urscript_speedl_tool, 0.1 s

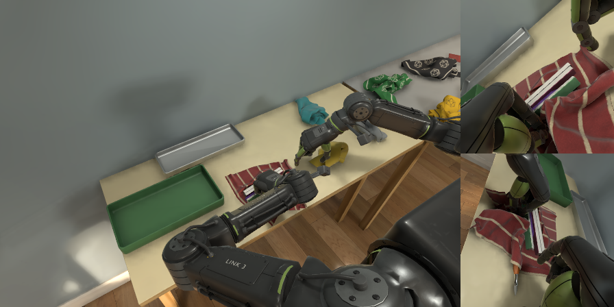R 244 676 582, 2 100 0, -99 2 -11, 45, tips 15 7 121, 15 90 125, 6 43 74, -10 40 66, -21 39 60. L 109 720 482, -2 100 4, 50 4 -86, 0, tips 15 -40 124, 17 -50 125, 6 -44 67, -10 -42 59, -22 -40 54. Base. Camera 1515, -2 74 68, 100 2 0

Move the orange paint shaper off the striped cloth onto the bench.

speedl(in_tool([-0.001, 0.012, 0.001, 0.01, 0.01, 0.40]), a=5) # right
rq_move(177) # right
set_thumb([0.005, 0.039, -0.028]) # right
set_index([0.005, -0.029, -0.038]) # right
set_middle([0.000, 0.000, 0.000]) # right
set_ring([0.000, 0.000, 0.000]) # right
set_little([0.000, 0.000, 0.000]) # right
speedl(in_tool([0.000, 0.000, 0.000, 0.00, 0.00, 0.00]), a=5) # left
rq_move(255) # left
set_thumb([0.000, 0.000, 0.000]) # left
set_index([0.000, 0.000, 0.000]) # left
set_middle([0.000, 0.000, 0.000]) # left
set_ring([0.000, 0.000, 0.000]) # left
set_little([0.000, 0.000, 0.000]) # left
set_base([0.000, 0.000, 0.00])
